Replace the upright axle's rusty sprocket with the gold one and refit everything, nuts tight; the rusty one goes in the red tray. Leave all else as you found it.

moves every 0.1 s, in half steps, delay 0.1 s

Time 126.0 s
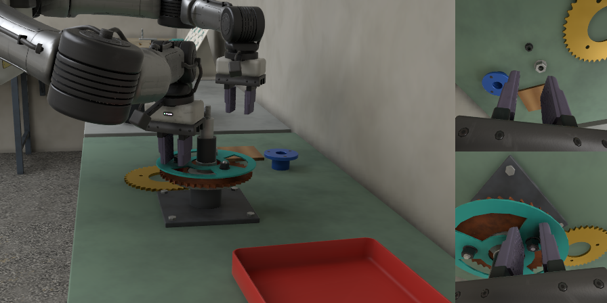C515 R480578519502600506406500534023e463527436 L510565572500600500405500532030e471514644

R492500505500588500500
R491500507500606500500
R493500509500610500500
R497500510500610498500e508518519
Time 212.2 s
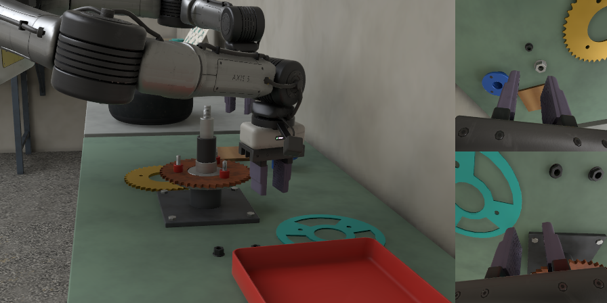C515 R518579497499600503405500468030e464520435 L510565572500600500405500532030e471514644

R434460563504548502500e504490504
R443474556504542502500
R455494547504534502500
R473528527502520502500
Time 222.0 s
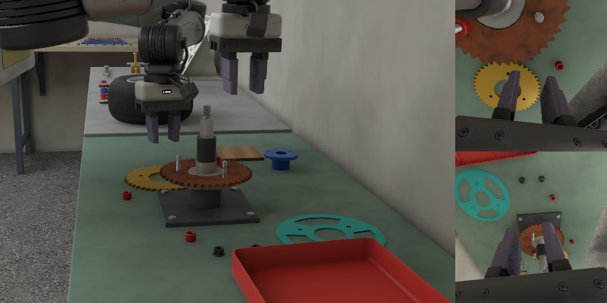C515 R509537477500600500405500470030e451504421 L477571538502600494404500473030e476518623

L585474507500570500500
L579496506500566500500e501488494
L567522505500556500500e501504488
L538552502500534498500e499524488
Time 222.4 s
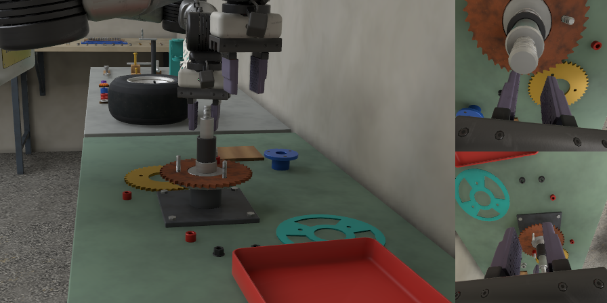C515 R509537477500600500405500470030e451504421 L496568540498600493403499523030e476516621

L510574501e497538490
L498564500
L498538500
L500516500
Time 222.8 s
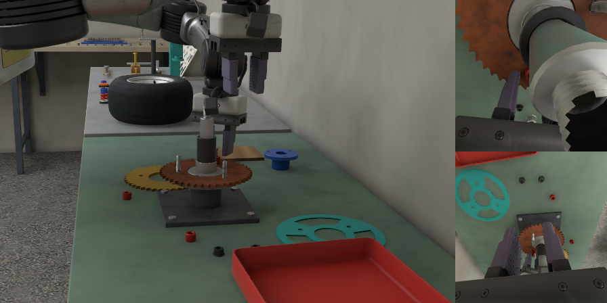C515 R509537477500600500405500470030e451504421 L499581540498600493405500532030e475522620

L500508500500500500479
hold
hold
hold
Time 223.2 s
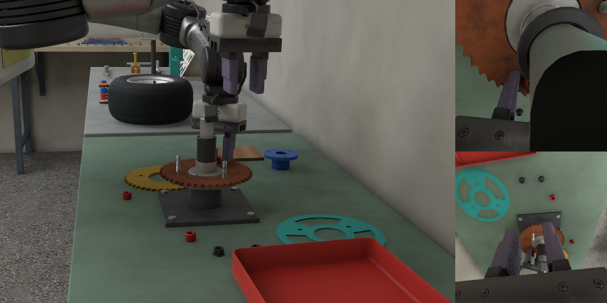C515 R509537477500600500405500470030e451504421 L499583540498600493405500532030e475523620

hold
hold
hold
hold
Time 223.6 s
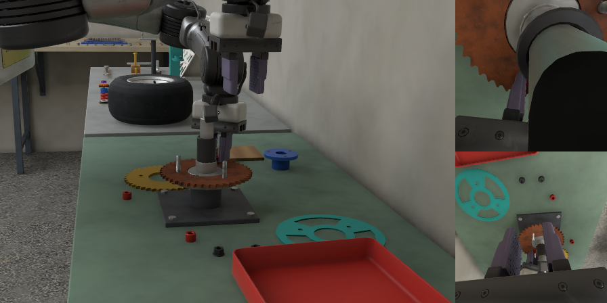C515 R509537477500600500405500470030e451504421 L499582540498600493405500532016e475523620

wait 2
L500482500
L500464500
L500446500
L502442504
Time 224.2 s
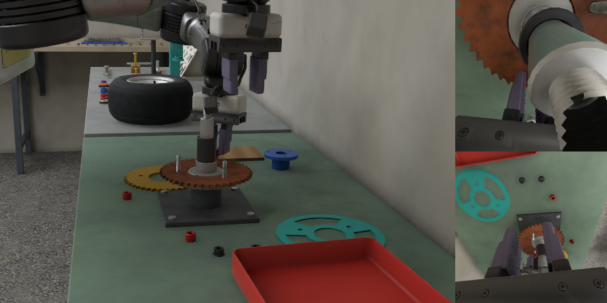C515 R509537477500600500405500470030e451504421 L499575540498600493405500532016e476519621

L511470527
L521512552
L528544572
L530562579e485526554
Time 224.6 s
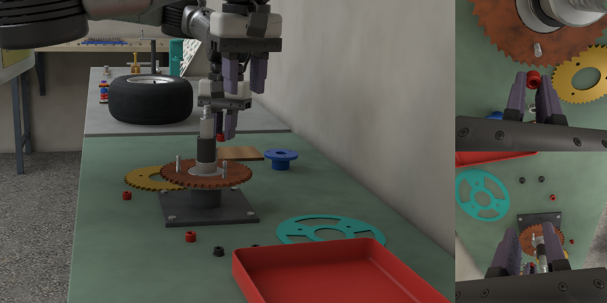C515 R509537477500600500405500470030e451504421 L503576550498600493405500532016e475520629

L528574574e485530546
L525580562e484536536
L516582541e488540515
L508576521
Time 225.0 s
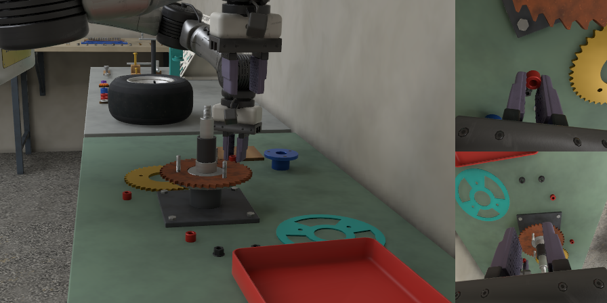C515 R509537477500600500405500470030e451504421 L508593563497600493405500532016e471527636

L503554506
L500532500
L500516500
L502506500500500500514
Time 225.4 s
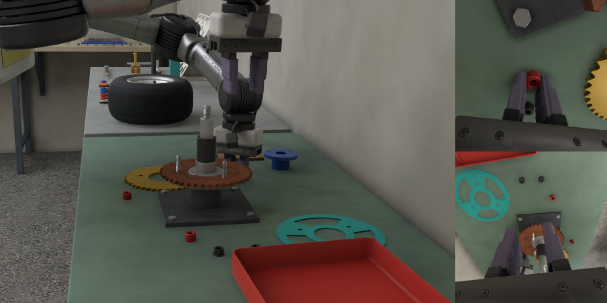C515 R509537477500600500405500470030e451504421 L509602564498600493405500532016e470532635

hold
hold
hold
hold
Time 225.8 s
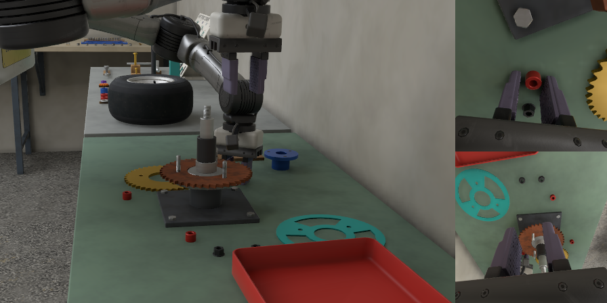C515 R509537477500600500405500470030e451504421 L509602564498600493405500532030e470532635

hold
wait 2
R497508506500516500470 L500480500
R491518515500534500500 L498456500500496500470
R485534528500558500500 L496434498500482500500
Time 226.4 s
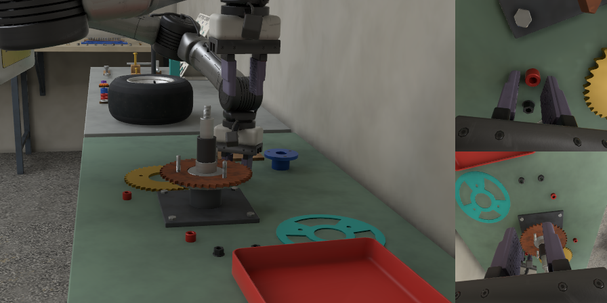C515 R508539478500600500402500482030e451504421 L509597564498600493405500531030e471530636

R478546536500580502500e507510505 L489422491502464500500e503484508
R474550539500592502500e509510507 L482434484502438502500e508462501
R476550539500596502500e511516509 L476456478502416502500
R476552541502596502500e509520507 L473466475504404502500
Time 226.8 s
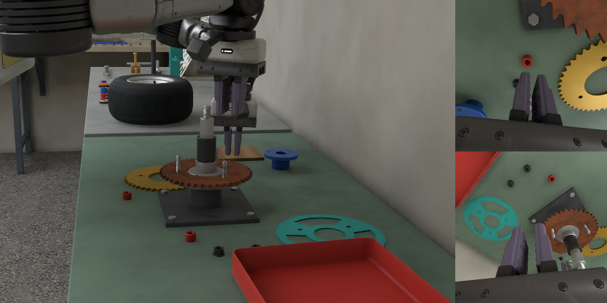C515 R503550487499600500411499546004e453507423 L505583561500600494401500487000e472523637

R474554543502596502500e511524511 L469472473502398504500
R474552541502594500500e514524515 L467472473500396504500
R478554540502592500500e514524515 L469472473502394504500
R481566534502582502500e511530513 L471474473500396504500
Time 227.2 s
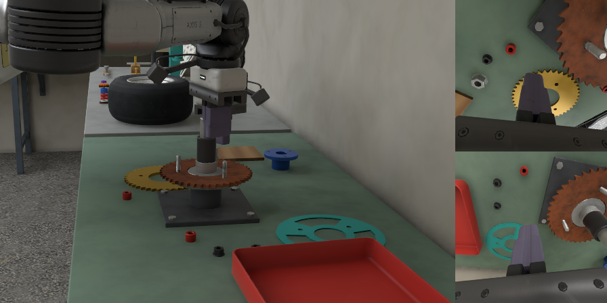C515 R498562496500600502463498593000e455512425 L498577555501600497439499421000e473521634

R485576526502564502500 L471474473500400504500
R490582515500536500500 L474486479500412504500
R496582504 L478502482498428502500
R500560500 L489534491498458502500
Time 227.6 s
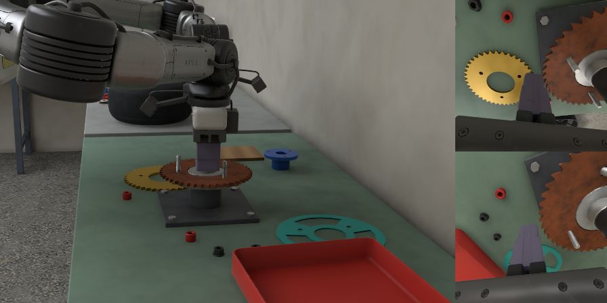C515 R496580500500600502493498600000e457521428 L492574550501600498501498400000e474523631

R500536500 L496556496
R500518498 L500554498
L500534500
L500516500
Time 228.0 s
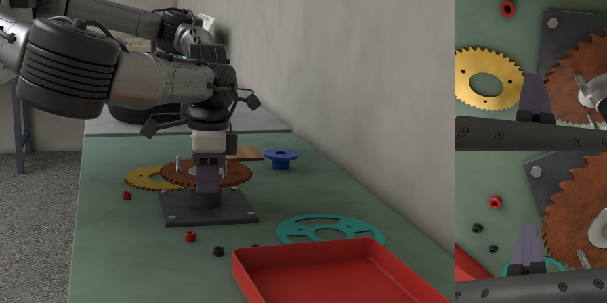C515 R495585500500600502493498600000e457523428 L492584550500600497507497400000e472529630

R502500502 L502506500
R501500508 L501502494
R499500514 L501502486
R498500516 L500500484
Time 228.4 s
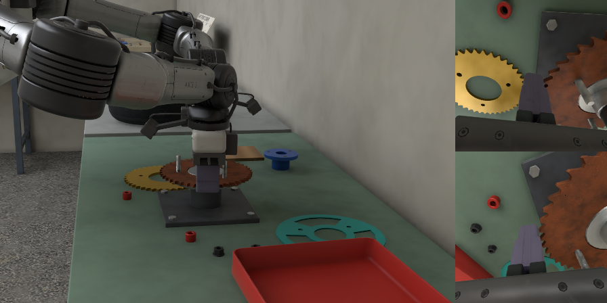C515 R496585501500600503493497600000e458524429 L492585548500600497507497400000e473530628

R499500514 L501500486
R498500516 L501500486
R498500518 L502500482
hold
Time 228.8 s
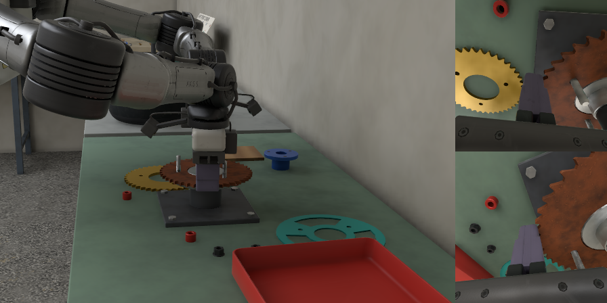C515 R495585502500600501494500600000e458524430 L492585548500600499507499400000e473530627

hold
R498488518 L500488482
R498474518 L500474482e505482493
R500460518 L500458482
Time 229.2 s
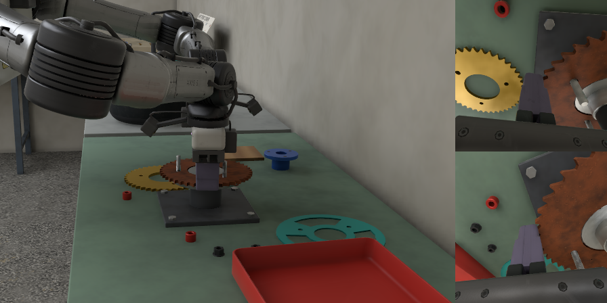C515 R495583502500600500494500600000e459523430 L492583548500600500507500400000e473528627

R500452518 L502450482
R498446518e506472501 L500444482
R498440518 L500438482
R500430518 L500428482
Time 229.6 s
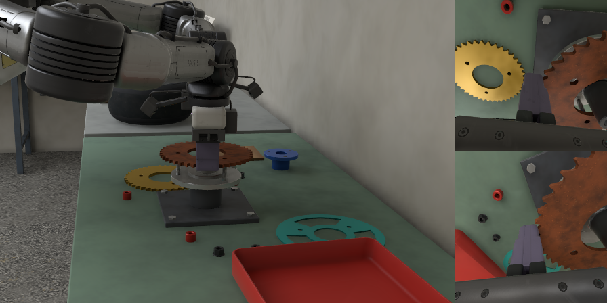C515 R495572502500600500494500600000e459518429 L492573548500600500508500400000e474523627

R500424518 L500422482
R500422518 L500418482
R502422520 L504420483
R515426529 L515424490494500499500
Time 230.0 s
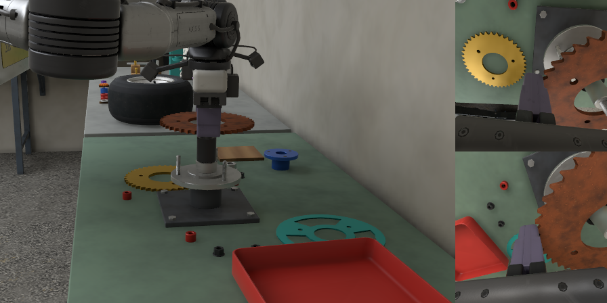C515 R496557502500600500494500600000e459511429 L493557548500600500507500400000e475514628

R532436537506494499500 L530434501494498499500
R547456547 L543452510494498499500e499470510
R558472554508492499500e541484550 L554472517494498499500
R562486558508492499500 L556486520492496499500
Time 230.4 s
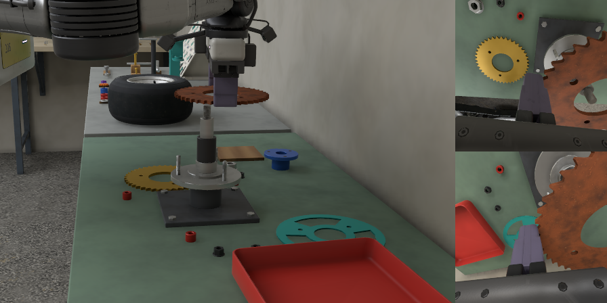C515 R505548507500600500492500600000e466507436 L501548553500600501510501401000e475508630

R566492557506492499500 L558492520492496499500
R564496558506492499500 L558494520494498499500
R564494558506492499500 L560494520494496499500
R564496558506492499500 L560496520494496499500
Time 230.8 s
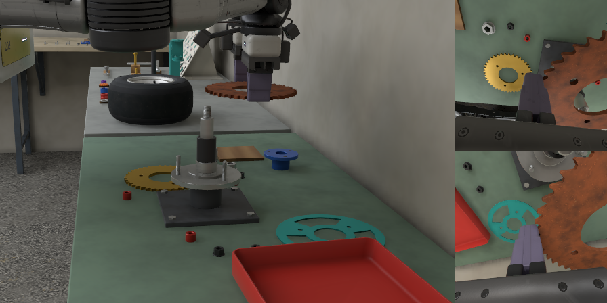C515 R520548516499600500488500599000e474507449 L514548561500600500515500401000e475508632

R562500558506490499500 L558500520494498497500
R560506558 L556506520494498497500
R558514556506492499500 L554514519494498499500
R554526551506492499500e521508564 L550526513496498498500
